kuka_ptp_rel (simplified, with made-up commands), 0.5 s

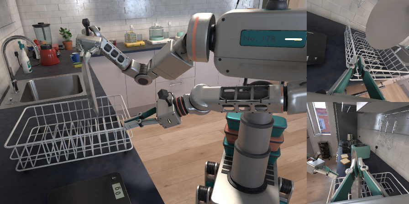R joints -17 49 70 105 143 -96 -24, 412 -616 346, 85 50 -16, 52 -82 22, 3. L joints 78 -17 -100 73 -157 24 -113, 465 -415 139, 25 -89 -37, -89 -36 27, 6. Torso joints 365. Camera 1061 -44 532, -83 -38 -41, -40 91 -4

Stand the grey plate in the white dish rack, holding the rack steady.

R: PTP_REL {A1 0.56, A2 -6.72, A3 -1.76, A4 1.48, A5 -1.60, A6 -1.72, A7 -3.81}
R: GRIP(0.0)
L: GRIP(0.0)
